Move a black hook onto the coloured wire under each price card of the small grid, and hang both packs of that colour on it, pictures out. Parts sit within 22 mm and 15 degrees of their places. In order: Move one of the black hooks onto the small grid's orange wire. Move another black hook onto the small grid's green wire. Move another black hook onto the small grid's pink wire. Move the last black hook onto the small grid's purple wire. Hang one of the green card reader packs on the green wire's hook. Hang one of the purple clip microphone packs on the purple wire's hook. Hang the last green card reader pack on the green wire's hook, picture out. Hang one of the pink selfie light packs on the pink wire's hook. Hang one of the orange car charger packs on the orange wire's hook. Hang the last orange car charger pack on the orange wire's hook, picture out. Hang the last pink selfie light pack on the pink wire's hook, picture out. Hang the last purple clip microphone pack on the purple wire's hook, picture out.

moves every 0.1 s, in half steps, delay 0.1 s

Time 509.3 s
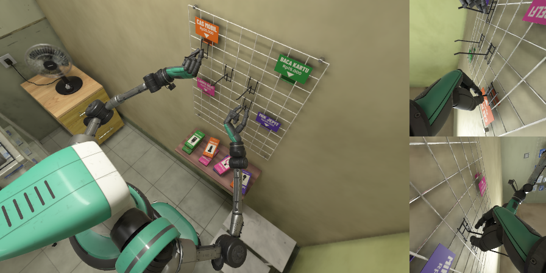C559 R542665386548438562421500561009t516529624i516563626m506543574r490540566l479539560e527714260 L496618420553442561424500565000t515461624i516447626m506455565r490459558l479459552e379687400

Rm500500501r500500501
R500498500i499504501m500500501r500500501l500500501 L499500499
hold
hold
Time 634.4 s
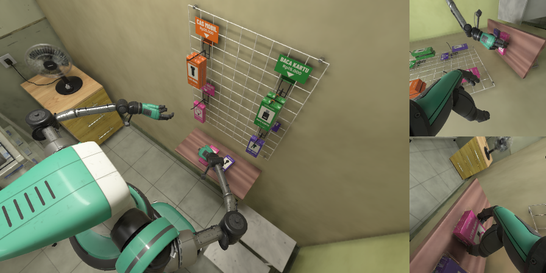C559 R506774386526590535421499562059t515508625i524582626m507582625r490541557l478541552e529703278 L449713426554549569421500561076t515499625i523408626m506408626r490460566l479461559e329678378

R462428479521500484500
R447426475526500478500
R438428475530500476500r499501499
R440426480530502476500
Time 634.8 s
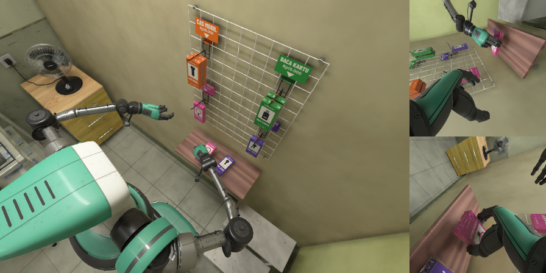C559 R499760383535582546421499562059t515508625i524582626m507582625r490542556l478542551e532700271 L449713426554549569421500561076t515499625i523408626m506408626r490460566l479461559e329677378

R444428484530502476500
R447428489530500473500
R452428496530500473500
R458426502532500475500
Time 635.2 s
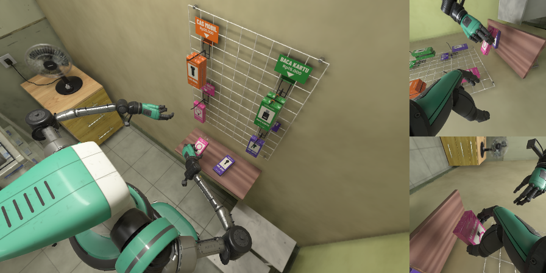C559 R488744380548563561422499562059t515508625i524582626m507582625r490543556l478542551e531706265 L449713426554549569421500561076t515499625i523408626m506408626r490460566l479461559e329677378

R462426508532500475500
R465426511532500475500
R468426517532500475500
R471426522532500475500
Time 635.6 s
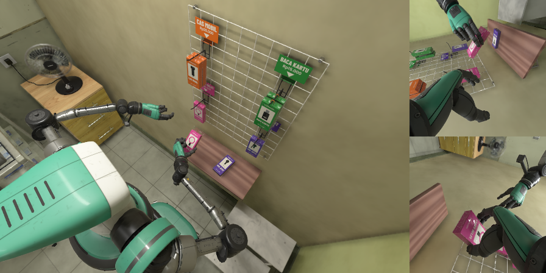C559 R481728381557539572422499562059t515508625i524582626m507582625r490543556l478542551e528711268 L449713426554549569421500561076t515499625i523408626m506408626r490460566l479461559e329677378

R476426526532500475500
R480426528532502475500
R494430533529502478500
R510438536525500479500
